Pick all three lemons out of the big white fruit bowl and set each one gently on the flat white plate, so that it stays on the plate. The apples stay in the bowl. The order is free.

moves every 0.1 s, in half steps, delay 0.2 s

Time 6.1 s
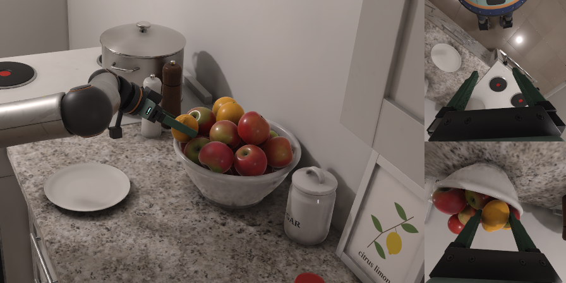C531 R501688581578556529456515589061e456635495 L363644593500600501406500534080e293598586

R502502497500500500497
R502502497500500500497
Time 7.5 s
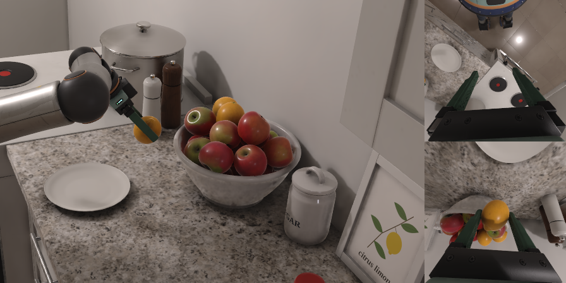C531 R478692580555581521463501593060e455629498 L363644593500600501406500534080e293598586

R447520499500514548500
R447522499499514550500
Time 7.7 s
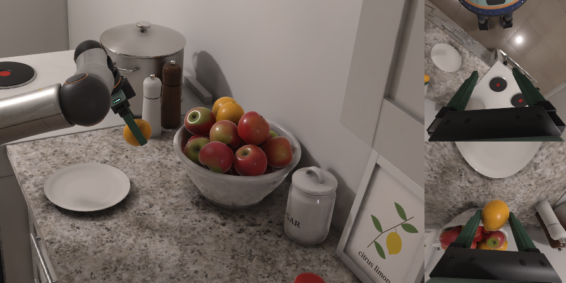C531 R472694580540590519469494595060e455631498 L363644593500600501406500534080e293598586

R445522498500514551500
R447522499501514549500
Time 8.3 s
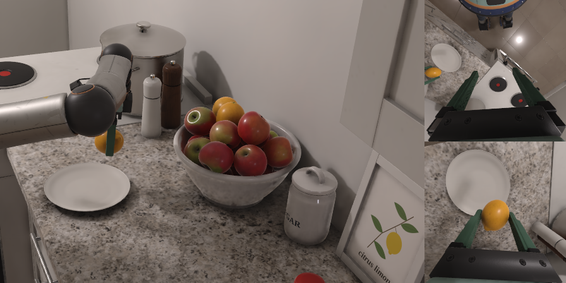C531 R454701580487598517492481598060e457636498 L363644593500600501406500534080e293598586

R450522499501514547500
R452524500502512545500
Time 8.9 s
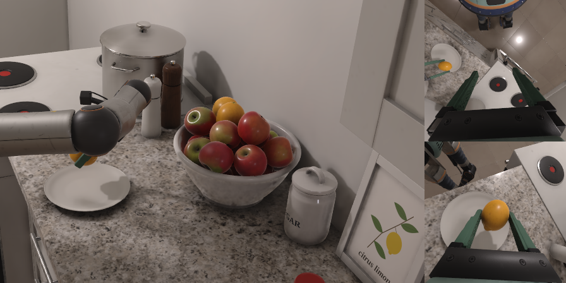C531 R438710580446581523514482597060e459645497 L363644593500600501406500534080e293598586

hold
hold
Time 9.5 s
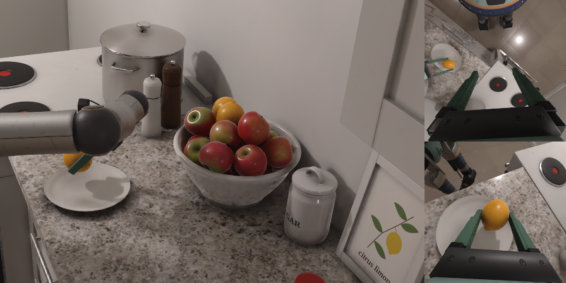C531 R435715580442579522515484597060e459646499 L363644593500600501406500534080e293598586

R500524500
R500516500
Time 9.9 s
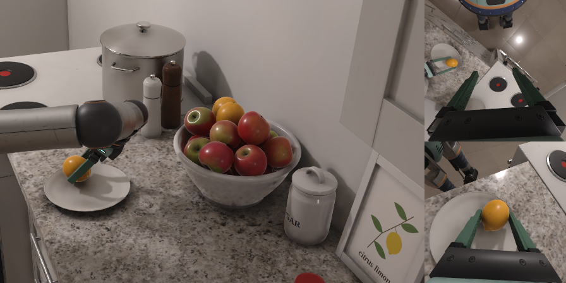C531 R435722580442579520515487598060e460645503 L363644593500600501406500534080e293598586

R500502500500500500514
hold
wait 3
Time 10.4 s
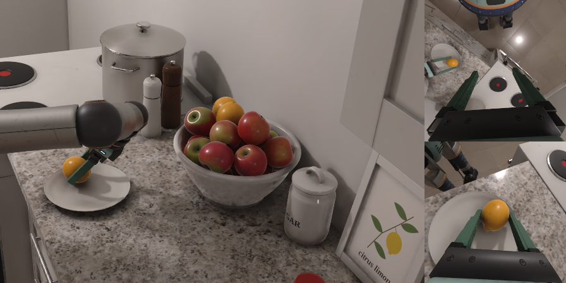C531 R435722580442579520515487598060e460645504 L363644593500600501406500534080e293598586

hold
hold
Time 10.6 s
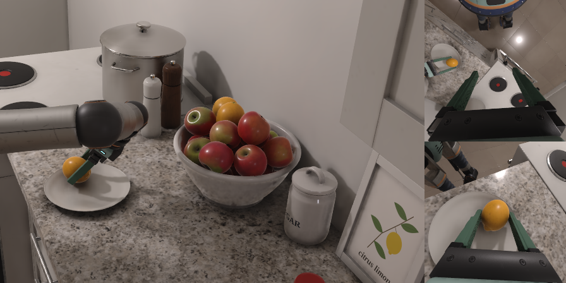C531 R435722580442579520515487598062e460645504 L363644593500600501406500534080e293598586

R500500500
R503496499
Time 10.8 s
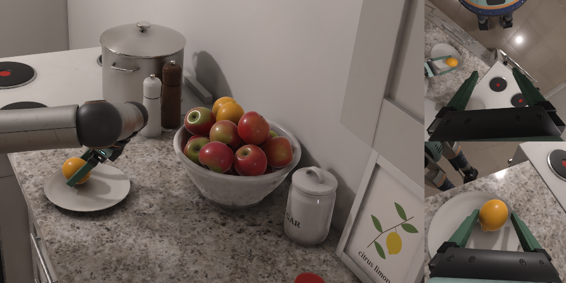C531 R435722580442579520515487598074e460645504 L363644593500600501406500534080e293598586

R509468496
R519438495498502499500
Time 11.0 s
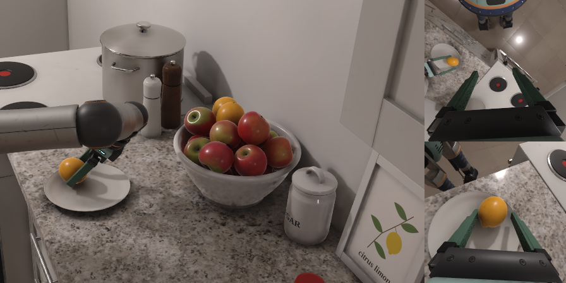C531 R435722580442579520515487598074e460645504 L363644593500600501406500534080e293598586

R537420496498506492500
R553418501497512485500
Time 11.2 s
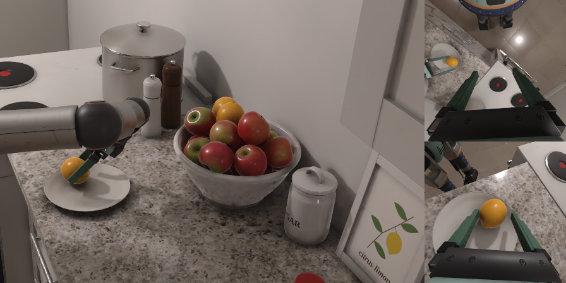C531 R436717580442579520516487598074e459645502 L363644593500600501406500534080e293598586

R562426504494520474500
R569438508492526463506
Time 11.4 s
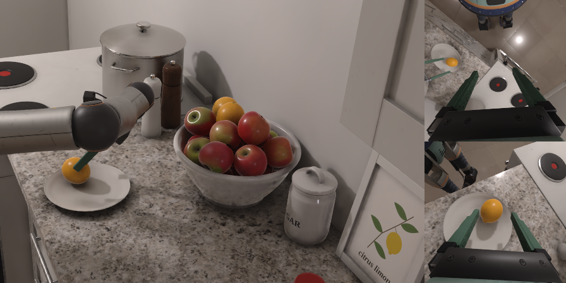C531 R441708579446582521518487597074e459644499 L363644593500600501406500534080e293598586

R574446513492528458500
R578450513492530458500
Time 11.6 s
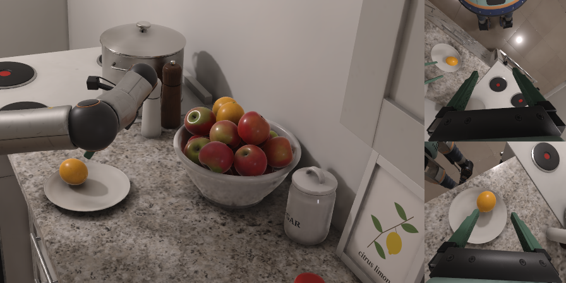C531 R448700580458588523525487596075e458642496 L363644593500600501406500534080e293598586

R582454515492530458500
R584458514492530458500
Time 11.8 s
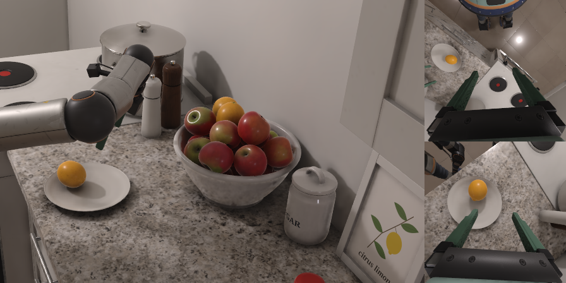C531 R457694581475594524534485593080e457638496 L363644593500600501406500534080e293598586

R588462516492530458500
R588464516492530458500
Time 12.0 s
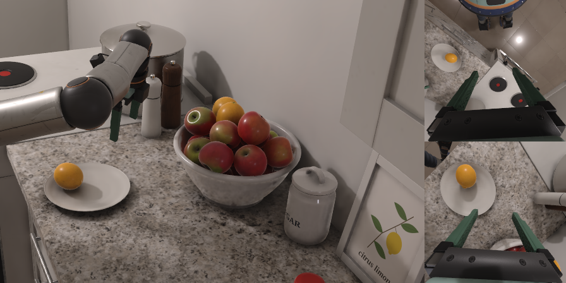C531 R466689583493597523542482589080e456632498 L363644593500600501406500534080e293598586

R588466516492530458500
R589466517493532457500
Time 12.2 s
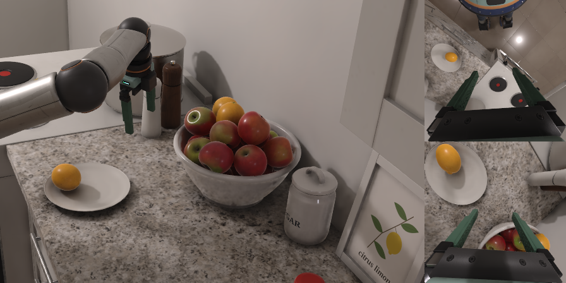C531 R475685584511597520549477584080e453626501 L363644593500600501406500534080e293598586

R589468515492530458500
R589468515492530458500
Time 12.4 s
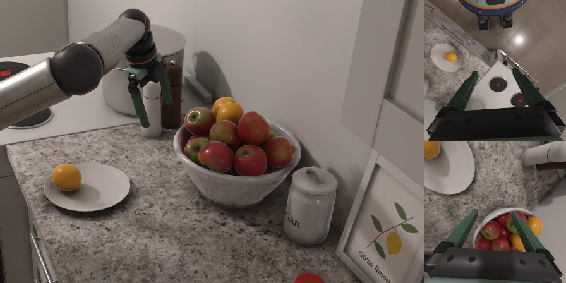C531 R485681586528595515554472579080e451621507 L363644593500600501406500534080e293598586

R590472516492530458500e485500570
R588476516492528458500e498524568
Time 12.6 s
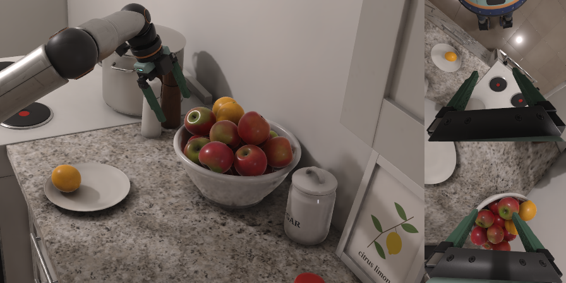C531 R495677588544590508558465573080e448616513 L363644593500600501406500534080e293598586

R582486511495520469500e505534556
R570496506497512482500e503530543
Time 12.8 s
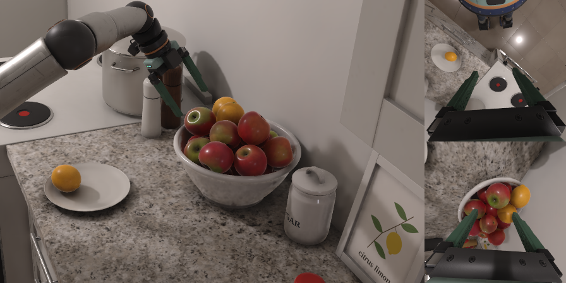C531 R504674590558582499560458568080e446616521 L363644593500600501406500534080e293598586

R543500502499506490500
hold
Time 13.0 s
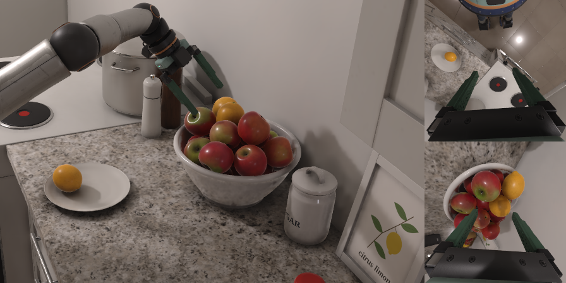C531 R513673591565576493561453564080e446620528 L363644593500600501406500534080e293598586

R502500501
R500500500
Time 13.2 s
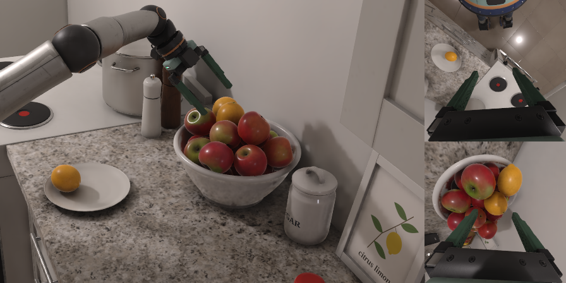C531 R516673591567574492561452563080e446622531 L363644593500600501406500534080e293598586

hold
hold
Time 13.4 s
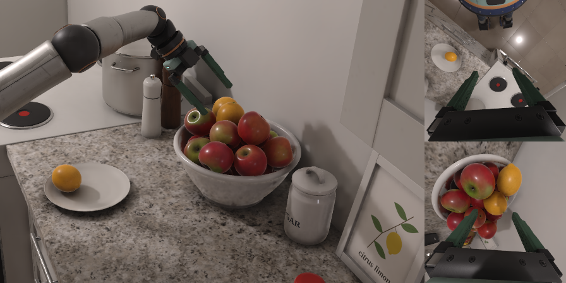C531 R516673591567574492560452563080e446622531 L363644593500600501406500534080e293598586

hold
R500500500
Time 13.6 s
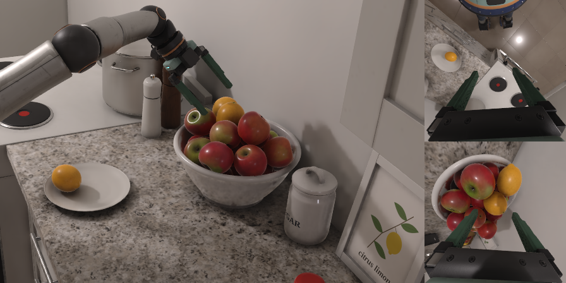C531 R516673591567574492560452563080e446622531 L363644593500600501406500534080e293598586

hold
hold
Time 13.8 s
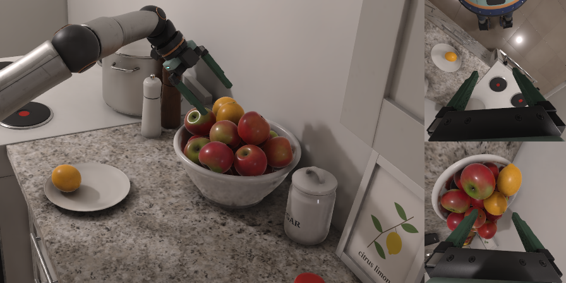C531 R516673591567574492560452563080e446622531 L363644593500600501406500534080e293598586

hold
hold
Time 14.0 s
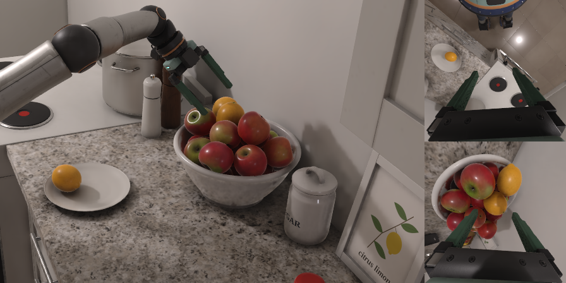C531 R516673591567574492560452563080e446622531 L363644593500600501406500534080e293598586

R514520504501498503500
R529542505501496503500
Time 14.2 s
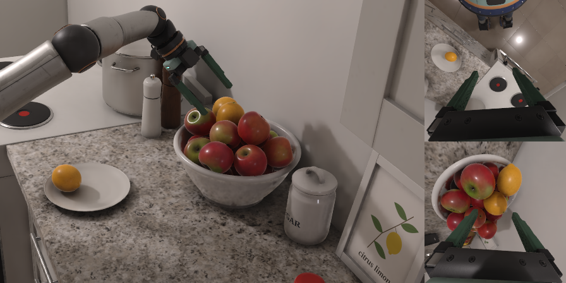C531 R516673591567574492560452563080e446622531 L363644593500600501406500534080e293598586

R539552504502496501500
R540550503502496501500
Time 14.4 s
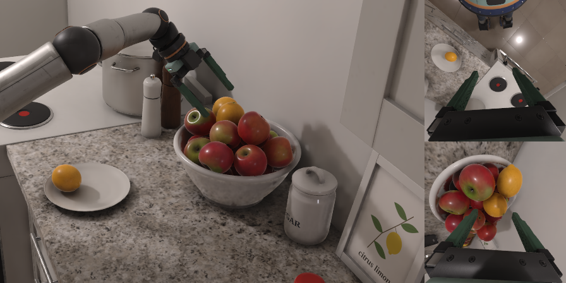C531 R518676592566574493560452564080e446623532 L363644593500600501406500534080e293598586

R535540500
R526528499
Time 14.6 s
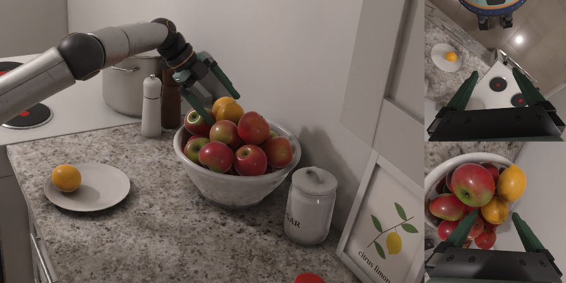C531 R523682592566575495560452564080e448627533 L363644593500600501406500534080e293598586

R513516498
R503504499
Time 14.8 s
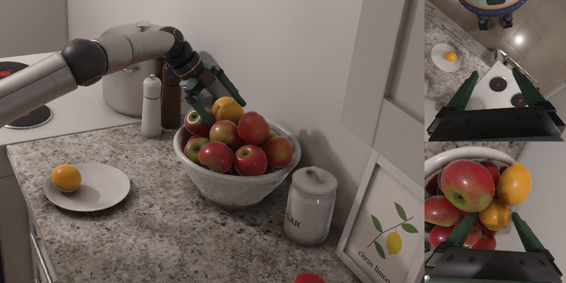C531 R527686592566575495559452565080e449630535 L363644593500600501406500534080e293598586

R502502501500500500497
hold
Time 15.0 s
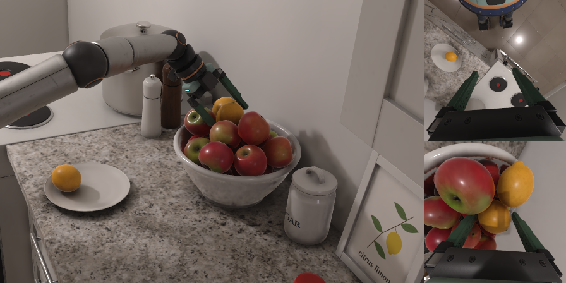C531 R527687592566575495559452565080e449632536 L363644593500600501406500534080e293598586

R500500500501500498497
hold
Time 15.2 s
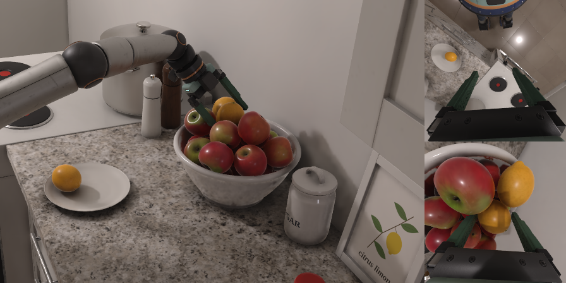C531 R527687592566575495559452565077e449632536 L363644593500600501406500534080e293598586

R502500501500500500497
hold
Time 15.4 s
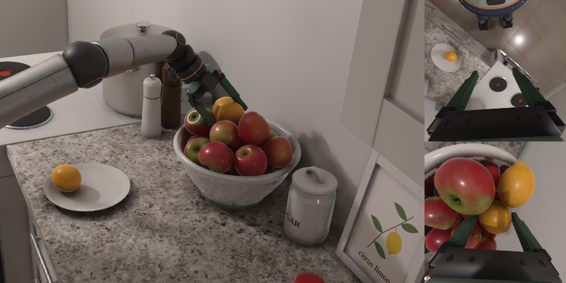C531 R527687592566575495559452565074e449632536 L363644593500600501406500534080e293598586

R502500501500500500497
hold
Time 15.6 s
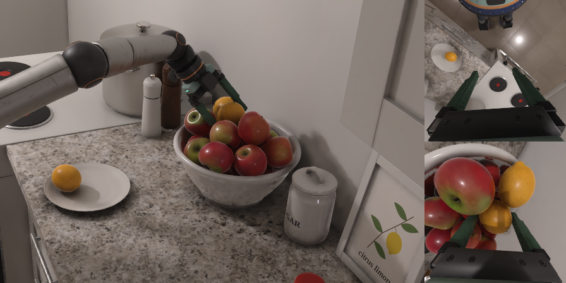C531 R527687592566575495559452565072e449632536 L363644593500600501406500534080e293598586

R500500500500500500497
R500500500500498500497
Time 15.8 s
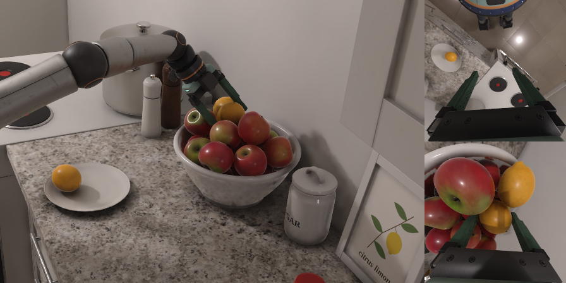C531 R527687592566575495559452565071e449632536 L363644593500600501406500534080e293598586

R500500500500498500497
R502500501500500500497
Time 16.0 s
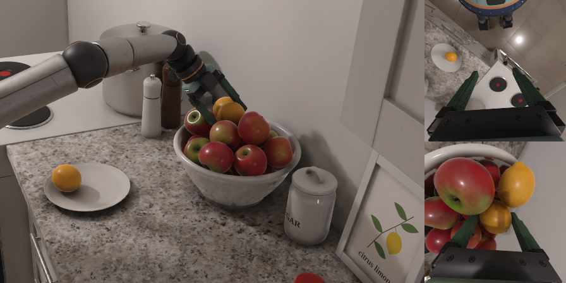C531 R527687592566575495559452565070e449632536 L363644593500600501406500534080e293598586

R502500501500500500497
R500496500500500500497
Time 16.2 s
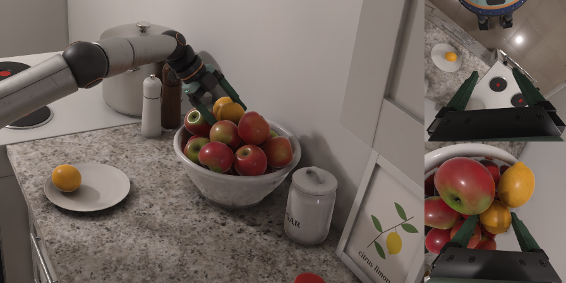C531 R527687592566575495559452565069e449632536 L363644593500600501406500534080e293598586

R493476500500500500497
R480452498500500500497
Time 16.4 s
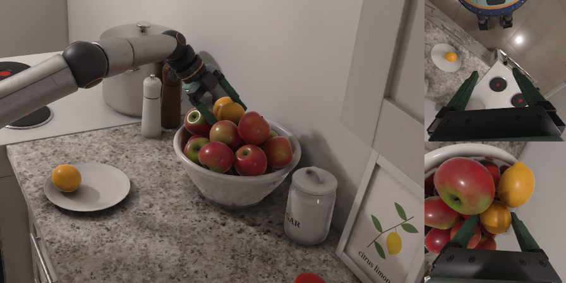C531 R527687592566575495559452565069e449632536 L363644593500600501406500534080e293598586

R455440490501498505497
R431440479501494514500
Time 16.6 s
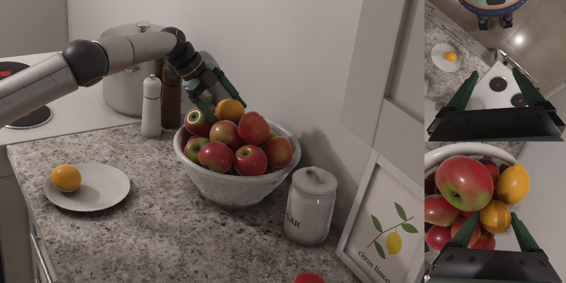C531 R526684592566575495559452565068e449631535 L363644593500600501406500534080e293598586

R419460472500486528497e509468429
R412482468497480540500
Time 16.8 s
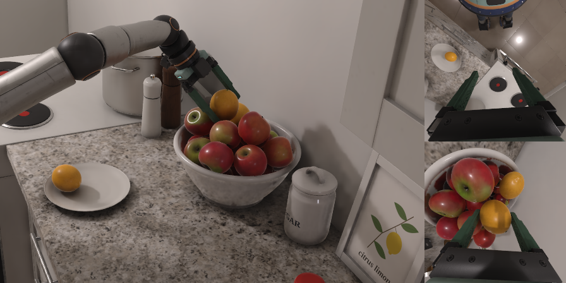C531 R521677591564577497560454566068e448626532 L363644593500600501406500534080e293598586

R412500468499476546500
R411510467500476548497
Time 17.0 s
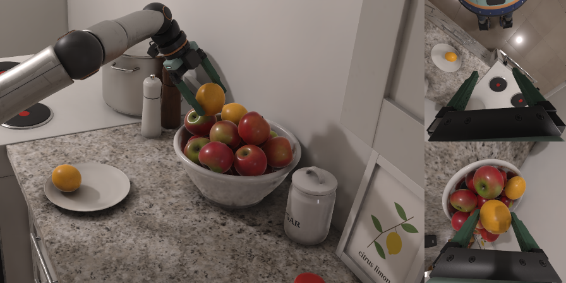C531 R511674587554584500560461569068e449622524 L363644593500600501406500534080e293598586

R412516465498476547500
R413520466498474547500
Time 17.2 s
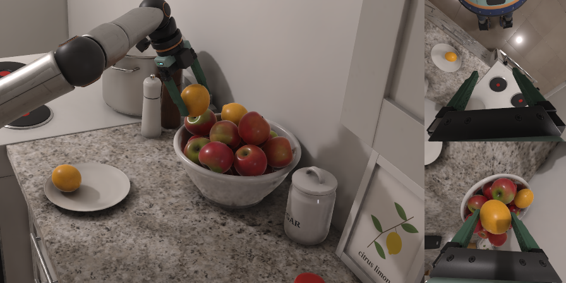C531 R502674583539592504560471575068e450621517 L363644593500600501406500534080e293598586

R414526464500476548500
R414530464499476550500
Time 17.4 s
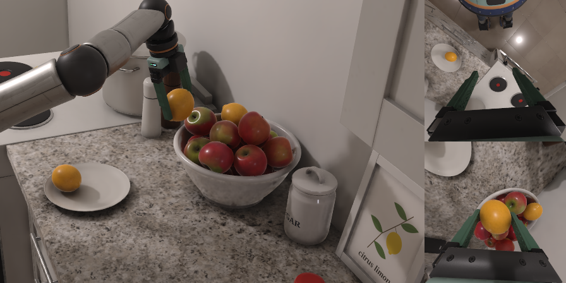C531 R493676580522597506556482581068e452623511 L363644593500600501406500534080e293598586

R416532465499476550500
R417534463498476547500
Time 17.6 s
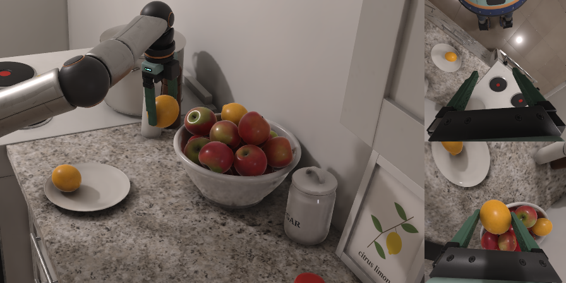C531 R484679576504600507551492585068e454626506 L363644593500600501406500534080e293598586

R420538463498474547500
R422538464500476548500
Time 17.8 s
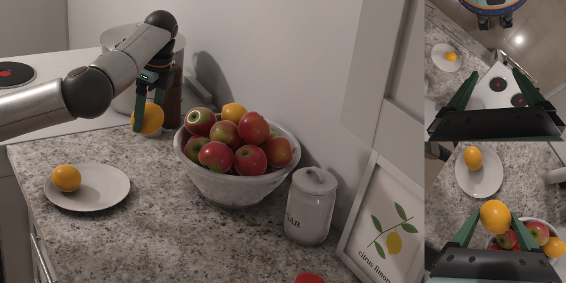C531 R475682572485599507544501590068e455630503 L363644593500600501406500534080e293598586

R423542465498476547500
R427544467499476546500
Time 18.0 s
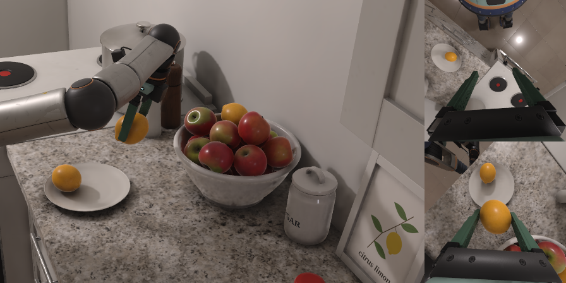C531 R466687568467594504534508594068e457634501 L363644593500600501406500534080e293598586

R431548467499478546500
R437550468499480541500
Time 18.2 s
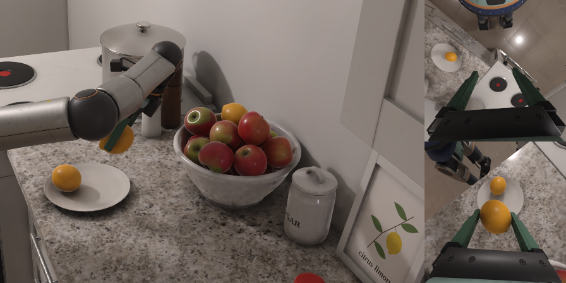C531 R458692564451587499523514596068e458638499 L363644593500600501406500534080e293598586

R450552475498486527500
R465548484500494512500
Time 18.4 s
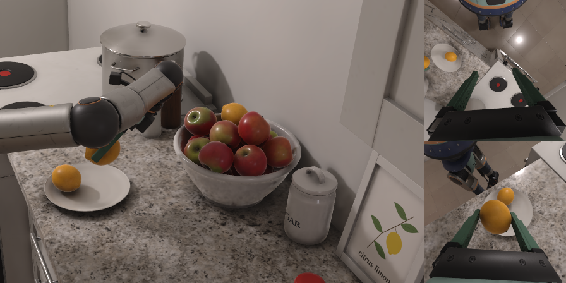C531 R450697561437578494512517598068e459642499 L363644593500600501406500534080e293598586

R482528492
hold
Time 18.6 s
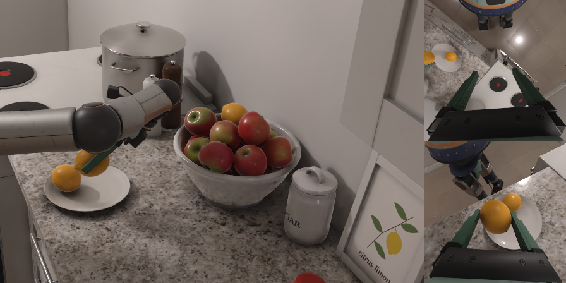C531 R445703558432572491507518598068e459644499 L363644593500600501406500534080e293598586

R502500501500500500500
hold
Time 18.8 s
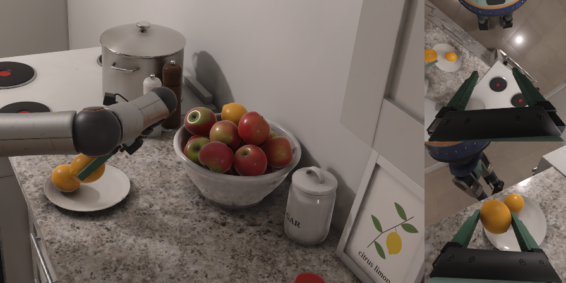C531 R444705558431572491506518598068e459646498 L363644593500600501406500534080e293598586

hold
R502524497e502510501
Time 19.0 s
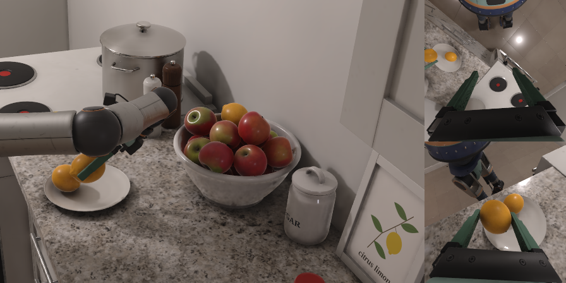C531 R444706558431572491506518598068e459646498 L363644593500600501406500534080e293598586

R502550497e501506510
R502558497e502502517
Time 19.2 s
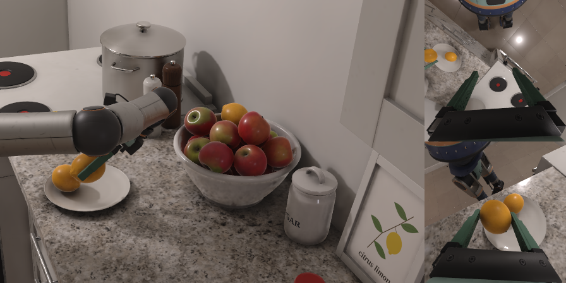C531 R444706558431572491506517598068e459646498 L363644593500600501406500534080e293598586

R503554499501498498500e501500522
R501544498e501498519
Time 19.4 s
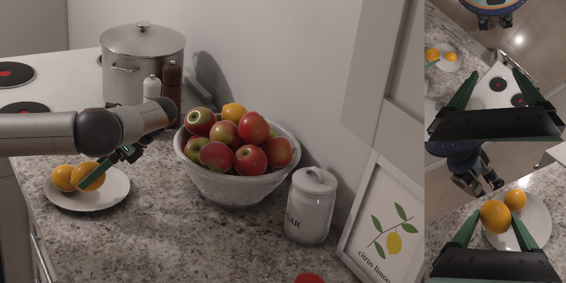C531 R444713557431572491506518598068e460647499 L363644593500600501406500534080e293598586

R501530498e501500514
R500514500e500500507
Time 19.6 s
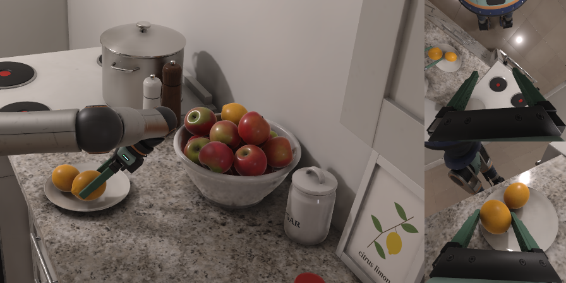C531 R444719557431572491505518598068e460647502 L363644593500600501406500534080e293598586

Re499496502
hold
